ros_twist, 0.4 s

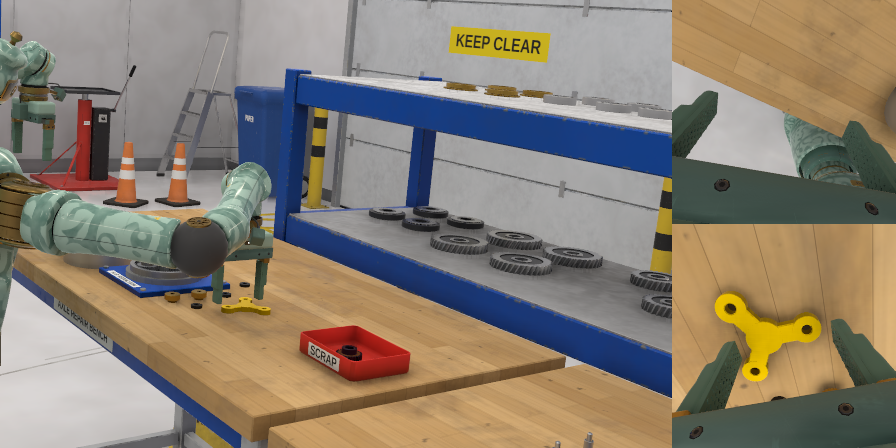R 491 -383 31, 0 0 -100, -97 24 0, 80. L 510 338 198, 0 1 -100, 0 -100 -1, 110. Base. Camera -782 -1636 537, 76 62 -19, 64 -76 9

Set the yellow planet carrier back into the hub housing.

right_twist: {linear: {x: 0.001, y: -0.002, z: -0.037}, angular: {x: 0.00, y: 0.00, z: 0.00}}
right_gripper: {position: 0.080}
left_twist: {linear: {x: 0.000, y: 0.000, z: 0.000}, angular: {x: 0.00, y: 0.00, z: 0.00}}
left_gripper: {position: 0.110}
cmd_vel: {linear: {x: 0.000, y: 0.000}, angular: {z: 0.000}}
